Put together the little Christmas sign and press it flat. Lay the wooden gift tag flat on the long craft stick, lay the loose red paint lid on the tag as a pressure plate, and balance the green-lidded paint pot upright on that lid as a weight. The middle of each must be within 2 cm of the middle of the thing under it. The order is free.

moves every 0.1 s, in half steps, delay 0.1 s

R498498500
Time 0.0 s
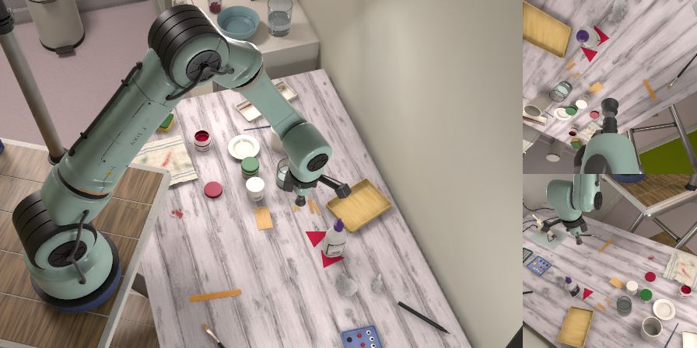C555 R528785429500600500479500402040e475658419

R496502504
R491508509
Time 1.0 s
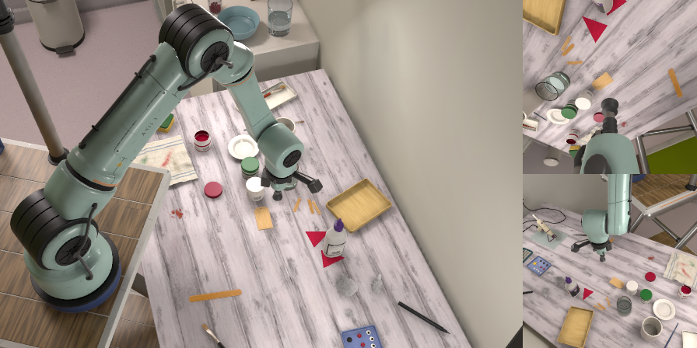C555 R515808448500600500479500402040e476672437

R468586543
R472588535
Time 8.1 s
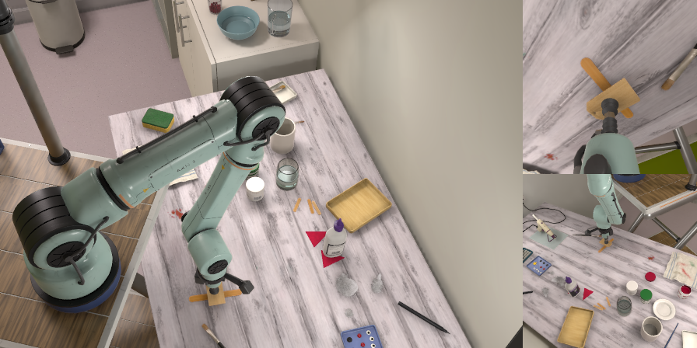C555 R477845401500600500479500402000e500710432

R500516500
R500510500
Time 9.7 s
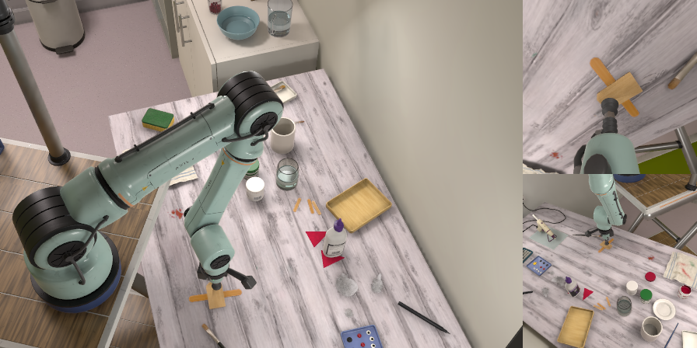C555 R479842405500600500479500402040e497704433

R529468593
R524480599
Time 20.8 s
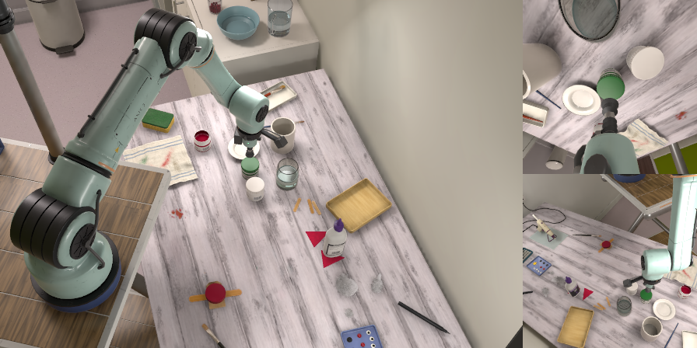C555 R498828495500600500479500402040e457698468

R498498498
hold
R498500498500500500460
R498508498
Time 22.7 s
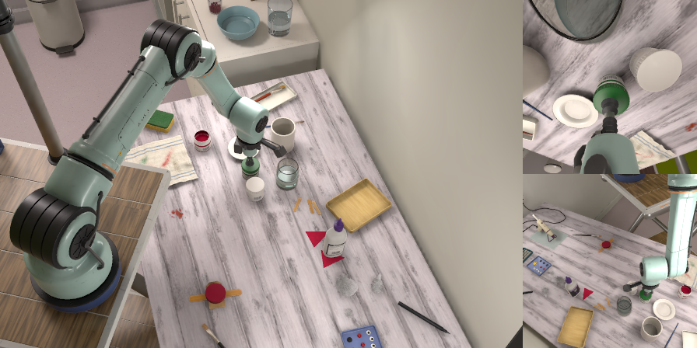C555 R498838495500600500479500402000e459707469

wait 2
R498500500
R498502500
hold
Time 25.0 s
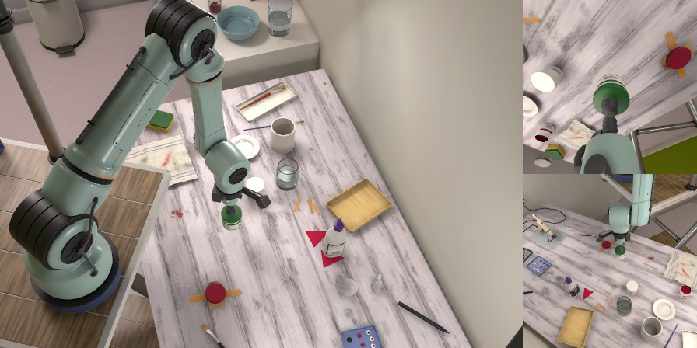C555 R486817440500600500479500402000e470676446

R478500395
R476504397
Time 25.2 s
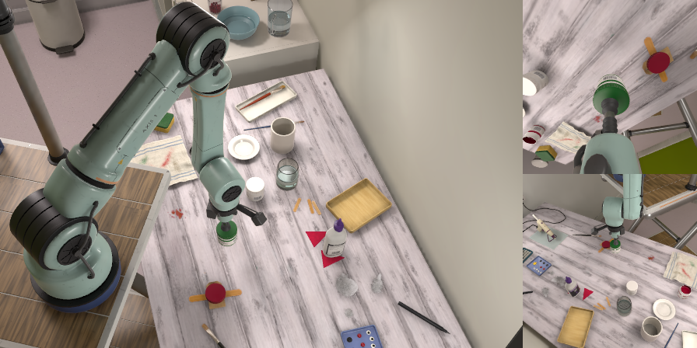C555 R483817428500600500479500402000e475675441

R476510399e557522449
R480520414e556534457
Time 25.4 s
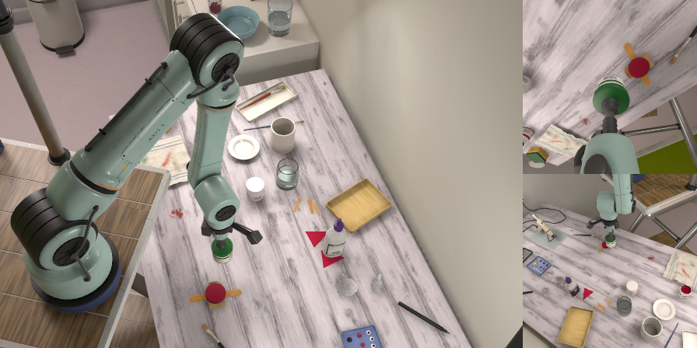C555 R481818416500600500479500402000e482676434

R485526432e552542467
R490526459e536540481
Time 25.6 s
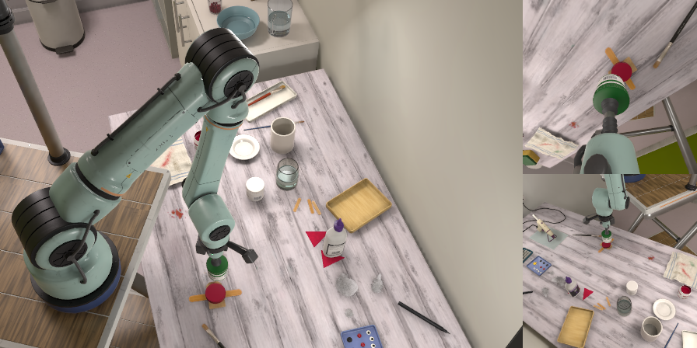C555 R479820406500600500480500402000e488680429

R496520481e521530494
R499510494e508516501
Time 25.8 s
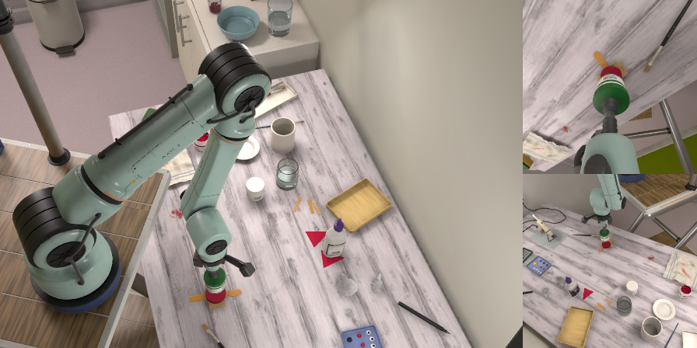C555 R478823401500600500479500402000e493685427

Re502506502
hold
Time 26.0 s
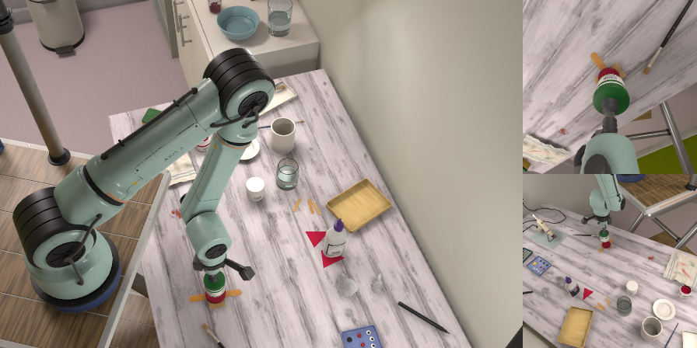C555 R478825400500600500479500402000e494687427

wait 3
R500498502
hold
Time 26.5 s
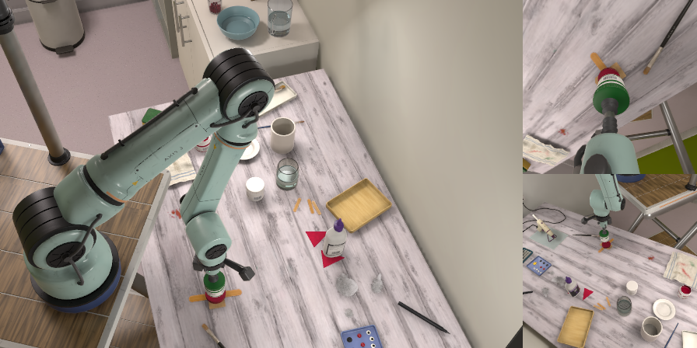C555 R478825400500600500479500402000e494687427

hold
hold
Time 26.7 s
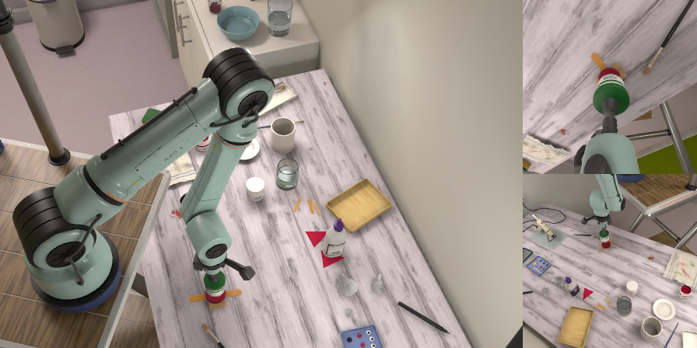C555 R478825401500600500479500402000e493687427

R498508502
R496520504
R496528504
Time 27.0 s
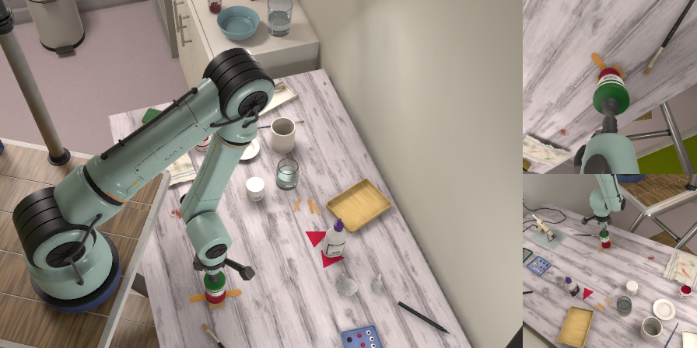C555 R478826401500600500479500402000e494688427

R496532504
R496526502
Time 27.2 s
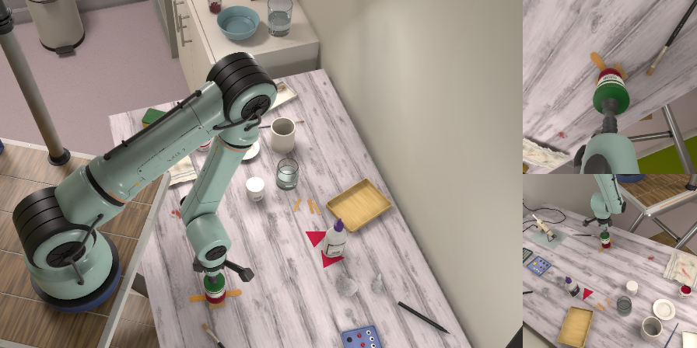C555 R477829401500600500479500402000e495692428

R498516500
R500510500
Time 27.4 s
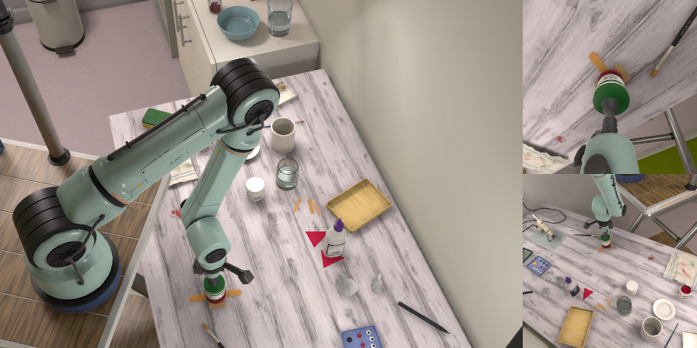C555 R477832402500600500479500402000e496695429

R500506500500500500530
hold
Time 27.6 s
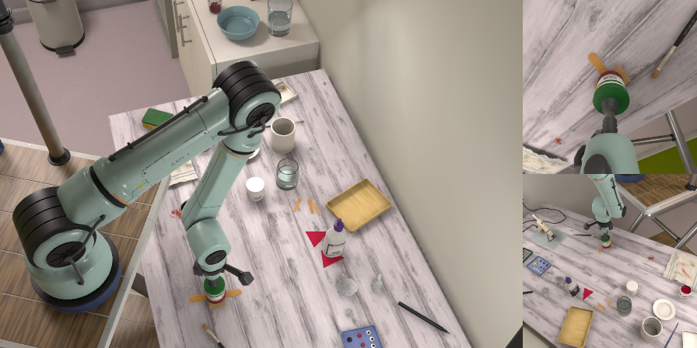C555 R477834402500600500479500402000e497697429

hold
hold
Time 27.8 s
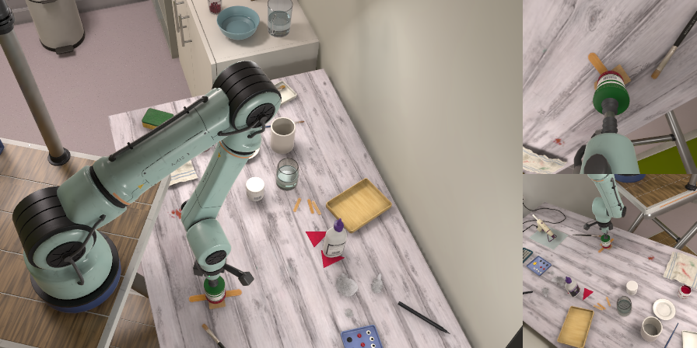C555 R477834402500600500479500402040e497697429

hold
hold
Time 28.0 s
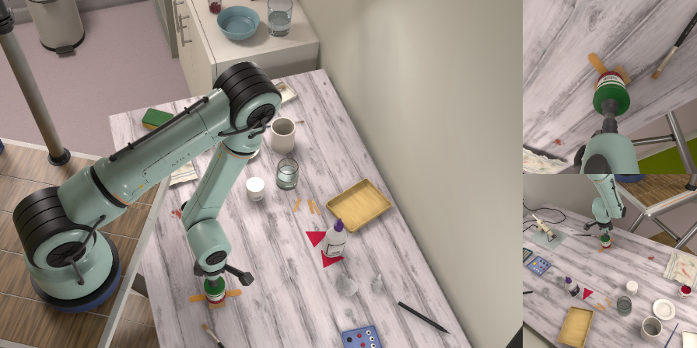C555 R477834402500600500479500402040e497697429

hold
hold
R496500498
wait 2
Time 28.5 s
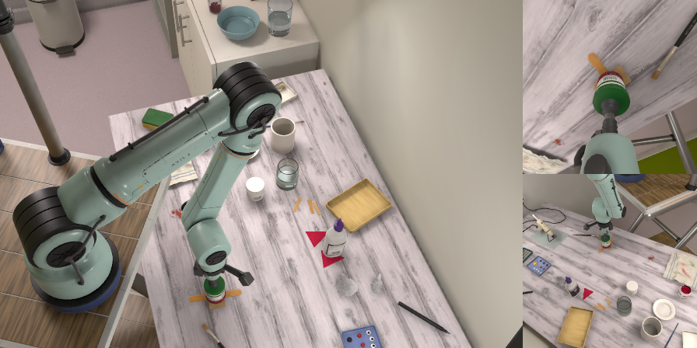C555 R477834401500600500479500402040e497698429

hold
R498492500
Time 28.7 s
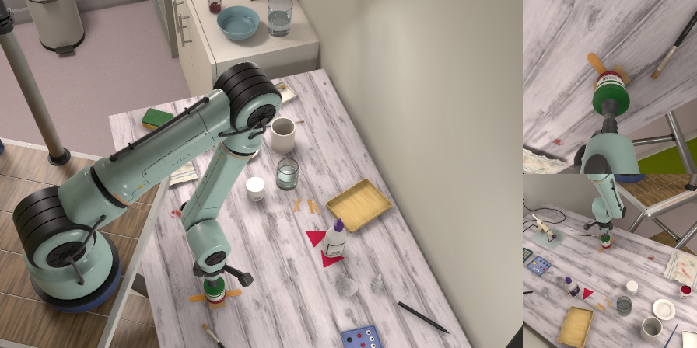C555 R477834401500600500479499402040e497698429

R498480500
R498464500
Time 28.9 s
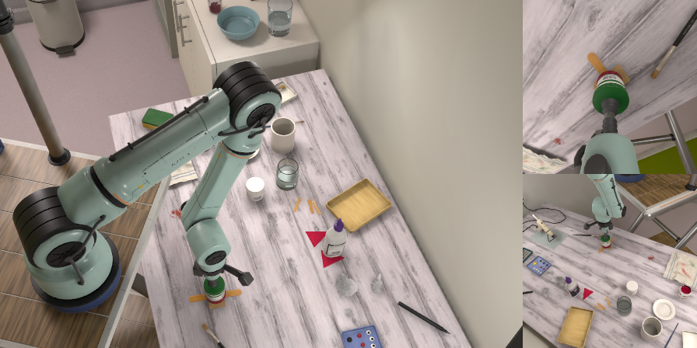C555 R477833401499600500479499402040e497697429

R500450500
R498434500
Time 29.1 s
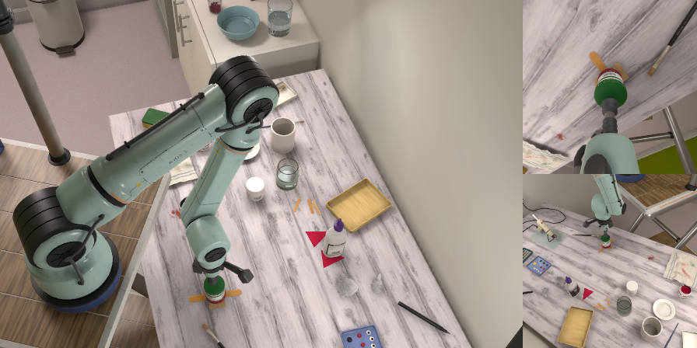C555 R477829401500600500479500402040e496693429

R498424500
R498432500
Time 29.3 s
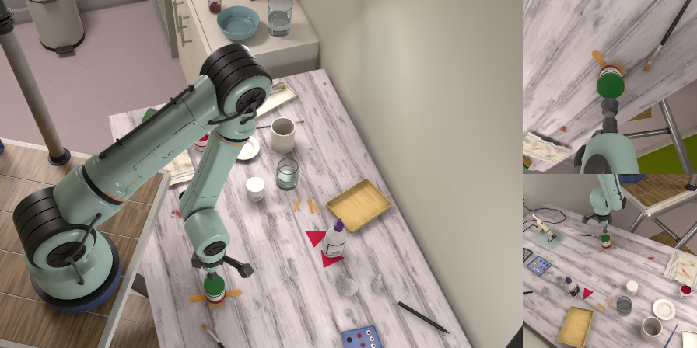C555 R477821401500600500479500402040e492685427

R498444500e471436471
R498460500e481454470
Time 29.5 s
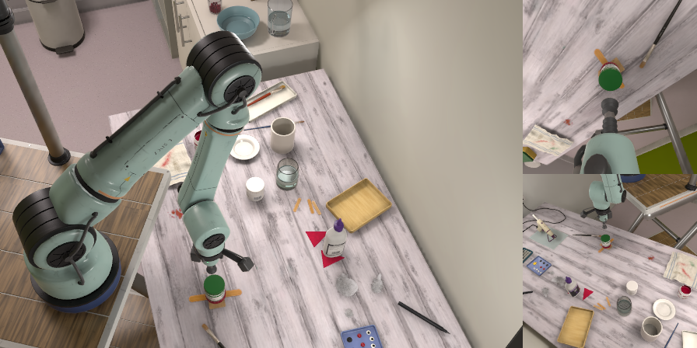C555 R477814401500600500480500402040e488676425

R498476500e490472479
R498488502e495488491
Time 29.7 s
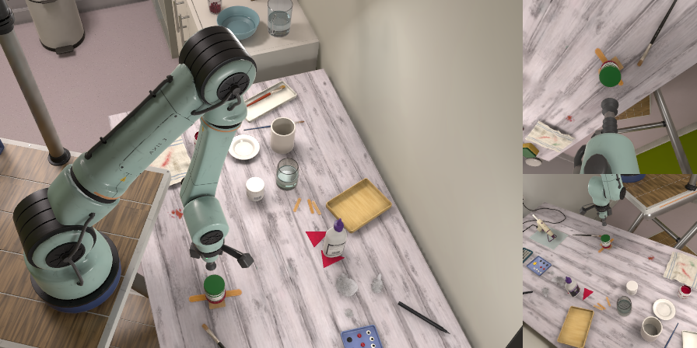C555 R477810401500600500479500402040e485670421

Re498498498
hold
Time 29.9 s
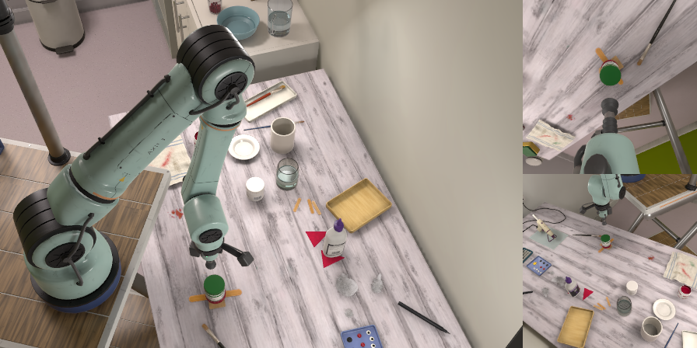C555 R477809402500600500479500402040e485668420

hold
hold
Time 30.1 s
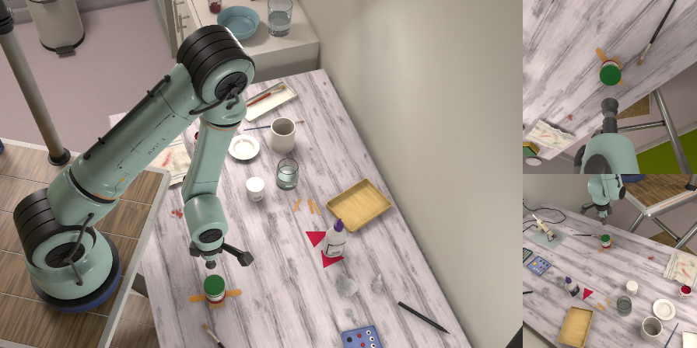C555 R477809402500600500479500402040e485668420

hold
hold
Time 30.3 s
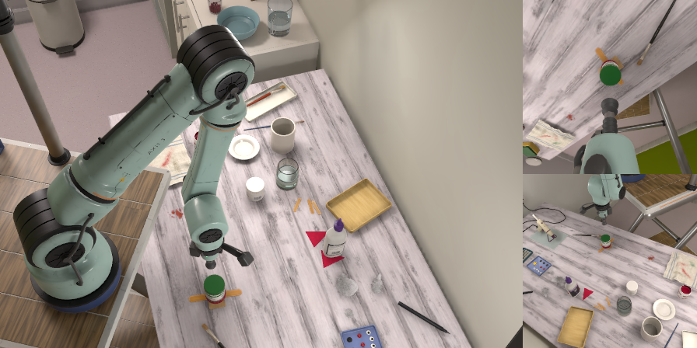C555 R477809402500600500479500402040e485668420

hold
hold
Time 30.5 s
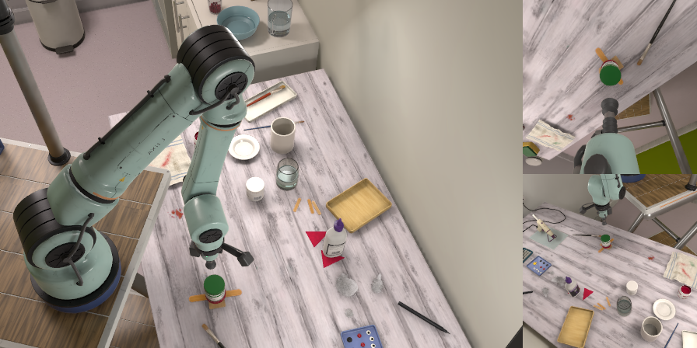C555 R477809402500600500479500402040e485668420

hold
hold
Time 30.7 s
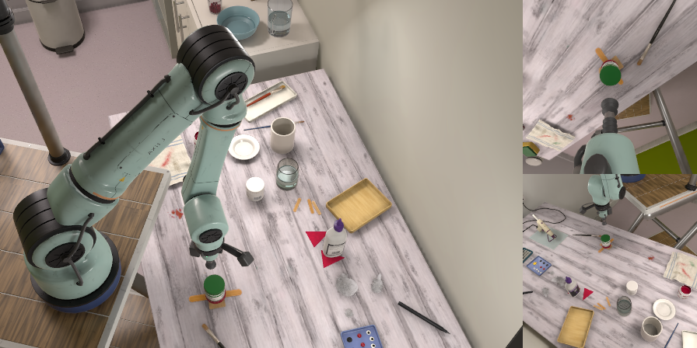C555 R477809402500600500479500402040e485668420

done
